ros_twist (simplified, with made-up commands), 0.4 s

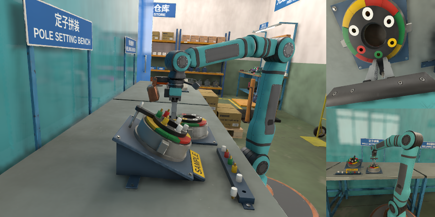R 413 351 81, 0 0 -100, -32 95 0, 16. Base. Camera 139 1194 321, 35 -91 -23, -93 -37 6

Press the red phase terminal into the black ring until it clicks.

twist: {linear: {x: 0.001, y: -0.003, z: 0.000}, angular: {x: 0.00, y: -0.01, z: 0.00}}
gripper: {position: 0.030}
cmd_vel: {linear: {x: 0.000, y: 0.000}, angular: {z: 0.000}}
